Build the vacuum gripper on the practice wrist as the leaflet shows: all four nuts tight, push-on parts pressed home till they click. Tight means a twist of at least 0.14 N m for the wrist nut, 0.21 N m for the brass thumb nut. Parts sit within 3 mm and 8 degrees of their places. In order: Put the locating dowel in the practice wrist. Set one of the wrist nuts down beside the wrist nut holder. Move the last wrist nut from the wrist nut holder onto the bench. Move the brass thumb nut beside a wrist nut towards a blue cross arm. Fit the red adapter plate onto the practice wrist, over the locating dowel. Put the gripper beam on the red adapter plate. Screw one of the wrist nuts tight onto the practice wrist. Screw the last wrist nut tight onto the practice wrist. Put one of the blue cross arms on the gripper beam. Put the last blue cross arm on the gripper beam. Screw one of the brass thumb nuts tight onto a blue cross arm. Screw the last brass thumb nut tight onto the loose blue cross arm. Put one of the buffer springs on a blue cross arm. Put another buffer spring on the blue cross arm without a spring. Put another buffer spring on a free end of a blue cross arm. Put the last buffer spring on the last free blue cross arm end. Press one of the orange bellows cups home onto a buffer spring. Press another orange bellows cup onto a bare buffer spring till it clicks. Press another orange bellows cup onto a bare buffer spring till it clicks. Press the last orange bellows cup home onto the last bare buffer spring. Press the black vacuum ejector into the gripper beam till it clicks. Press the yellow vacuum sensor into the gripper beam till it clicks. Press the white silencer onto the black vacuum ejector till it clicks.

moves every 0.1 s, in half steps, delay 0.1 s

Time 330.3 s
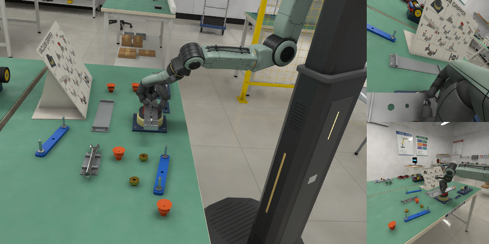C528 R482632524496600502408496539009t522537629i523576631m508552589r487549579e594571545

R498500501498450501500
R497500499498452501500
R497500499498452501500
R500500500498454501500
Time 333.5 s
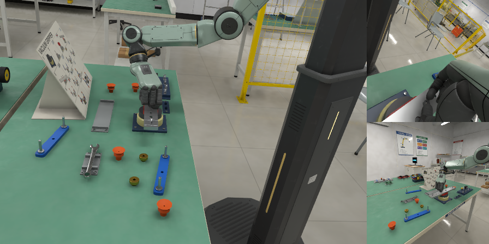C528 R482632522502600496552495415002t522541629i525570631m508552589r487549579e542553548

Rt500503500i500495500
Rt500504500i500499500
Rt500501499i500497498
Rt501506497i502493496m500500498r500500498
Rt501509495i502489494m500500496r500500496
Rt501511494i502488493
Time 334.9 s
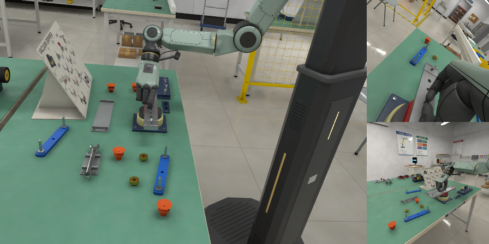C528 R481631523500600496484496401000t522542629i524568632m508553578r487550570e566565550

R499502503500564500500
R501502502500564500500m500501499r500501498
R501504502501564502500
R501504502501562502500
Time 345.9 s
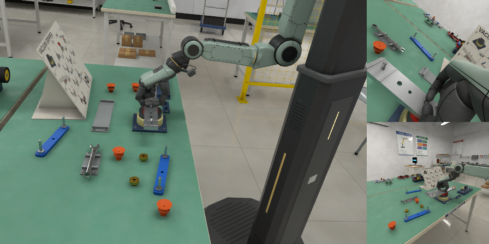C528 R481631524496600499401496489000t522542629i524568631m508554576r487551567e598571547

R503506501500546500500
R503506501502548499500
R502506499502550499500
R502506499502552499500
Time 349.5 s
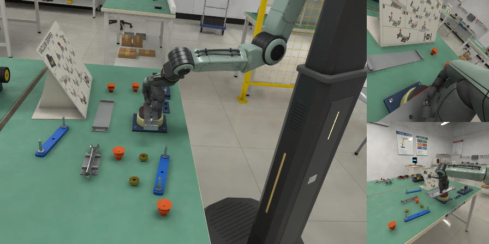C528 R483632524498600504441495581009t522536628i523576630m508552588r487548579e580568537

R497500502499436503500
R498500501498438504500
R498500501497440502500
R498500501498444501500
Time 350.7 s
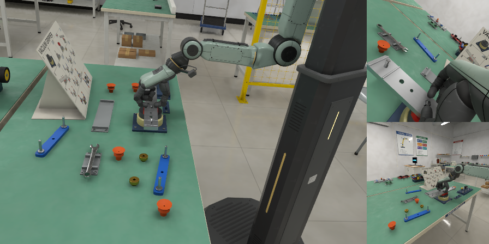C528 R481632524495600499404495471009t522536628i523576630m508553589r487548580e597571547

R500500500499452498500
R500498500499448498500
R499500498500444500500
R497500499500440500500
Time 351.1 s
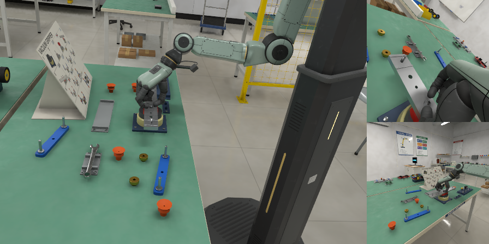C528 R481632524496600497423495437009t522536628i523576630m508553589r487548580e591570548

R497498499499438498500
R497498499499438498500
R499500498499436498500
R502500499499436498500
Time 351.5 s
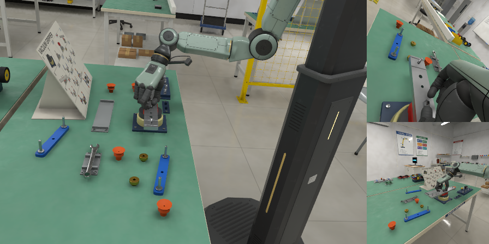C528 R481632523497600496460495408009t522536628i523576630m508553589r487548580e577568549

R502500499499436498500
R499500498502436499500
R499498498502436499500
R502498499501436497500
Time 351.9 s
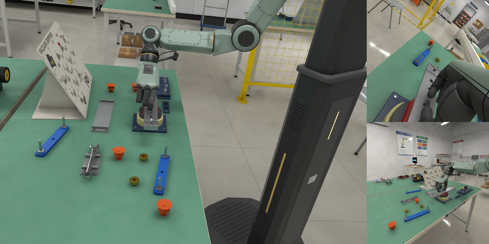C528 R481632523499600495515495401009t522536628i523576630m508553589r487548580e556561550

R502500499501436497500
R502500499502444499500
R502498499502468499500
hold
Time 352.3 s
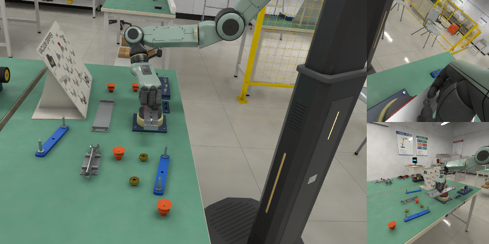C528 R481632522502600495551495414009t522536628i523576630m508553589r487548580e543553548

R503498501502498499500
hold
R500500500t500501500i500498500
Rt500504500i500495500
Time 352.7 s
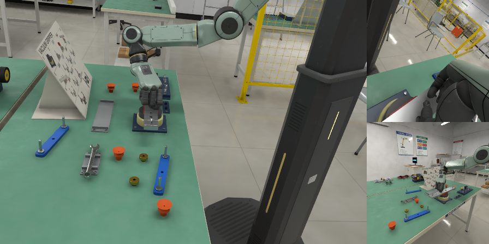C528 R482632522502600496552495415009t522536628i523576630m508553589r487548580e542553548

hold
Ri500495500
Rt500502500i500495500
Ri501495500
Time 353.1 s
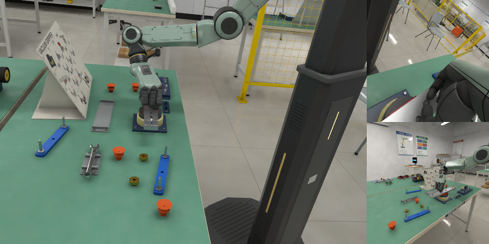C528 R482632522502600496552495415002t522540628i524570631m508553589r487548580e542553548

Rt500503500i501495500
Rt500504500i500499500
Rt500504500i500500499
Rt501505497i501494496m500500499r500500499
Rt502513492i503484491m500500497r500500497
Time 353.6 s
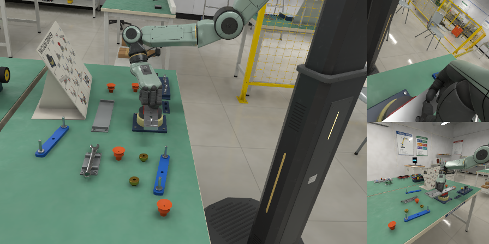C528 R481632523502600496552495415000t522543629i524569631m508553589r487548580e542553548

Rt503521487i505476485m500500496r500500496
R500502500500506500500t504523486i505476484m500500496
R501502502500530500500t503525485i504475483m500500496r500500497
R499502503500554500500m500500496r500500497
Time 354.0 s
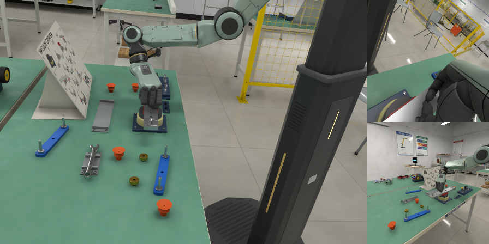C528 R481632522502600496547495412000t523542629i525568631m508553585r487548576e543553548

R499504503500562500500m500500496r500500497
R499504503500564500500m500500496r500501497
R499504503500564500500m500500496r500501497
R499504503500564500500
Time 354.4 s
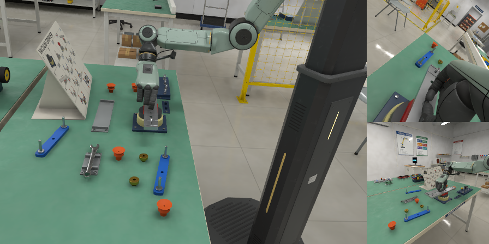C528 R481632523500600495502495400000t522542629i525568632m508553580r487549572e557561550

R501504502500564500500m500501497r500501497
R501506502500564500500
R501506502500566500500
R501506502500564500500r500502499
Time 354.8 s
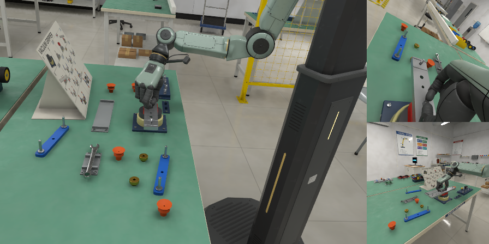C528 R481632523498600496449495414000t522542629i525568632m508554576r487550568e578568549

R501506502500562500500
R501506502501562502500
R503506501501558502500
R503506501500554500500
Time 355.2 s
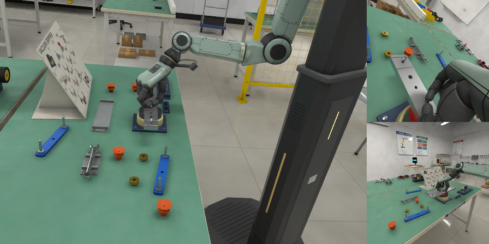C528 R481631524496600497419495442000t522542629i525568632m508554576r487552568e589570548

R503508501500550500500
R502508499502548499500
R502508499502546499500
R503508501502546499500
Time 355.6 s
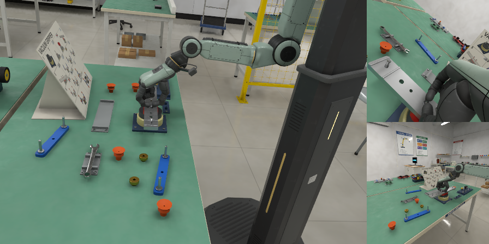C528 R481631524496600499403495476000t522542629i525568632m508554576r487552568e596571547

R503508501500546500500
R503510501500546500500
R502510499502548499500
R502508499502548499500
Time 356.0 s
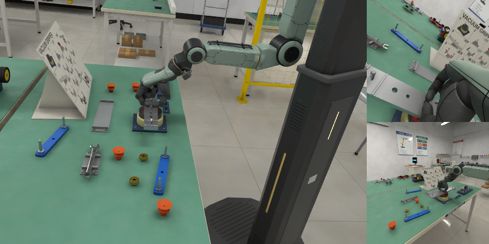C528 R482631524495600500401495511000t522542629i525568632m508554576r487552568e598571547

R502508499502550499500
R502508499502556499500
R502508499502562499500
R502508499501564497500
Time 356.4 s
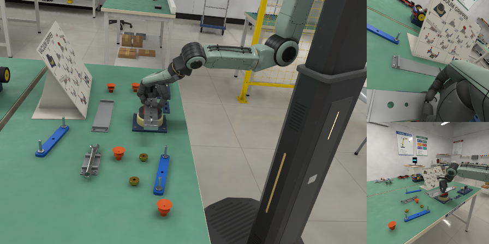C528 R482631524495600502413495550000t522542629i525568632m508554576r487552568e594571545

R502508499501564497500
R502508499501564497500
R502508499501564497500
R502508499502564499500
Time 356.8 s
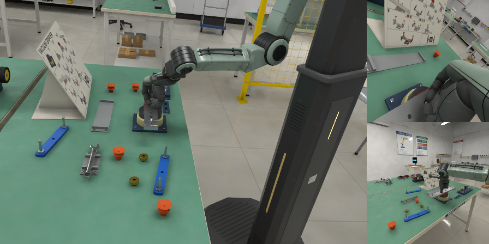C528 R483631524497600504447495585000t522542629i525568632m508554576r487552568e582569538

R501508497502564499500
R501508497501564497500
R501508497499564498500
R501506497499564498500
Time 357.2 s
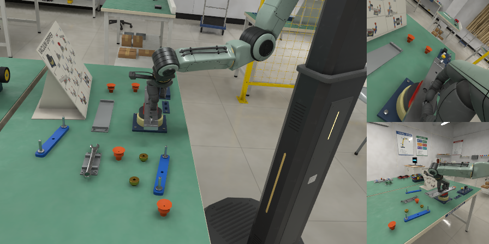C528 R483632524499600505499495600000t522542629i525568632m508554576r487552568e563562529

R499506498501564497500
R499506498501564497500
R499506498499556498500
R500506500499532498500
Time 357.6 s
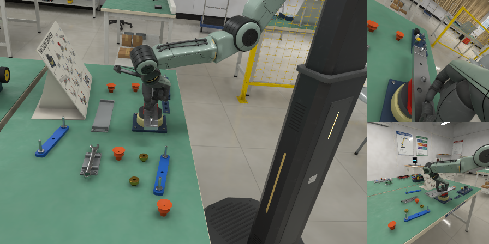C528 R483632523501600505544495590000t522542629i525568632m508554576r487552568e548554525

hold
hold
R500506500t504523486i505477485
Rt502511494i502489494
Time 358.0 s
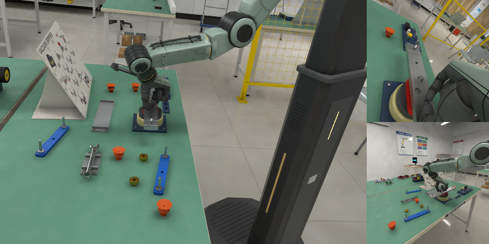C528 R483632523502600504548495588000t522542629i525568632m508554576r487552568e547553524

Rt500499500i500499500
R500506500499494498500i500501500
R500506500499472498500t500499500
R501504502500450500500t500498500i500502500
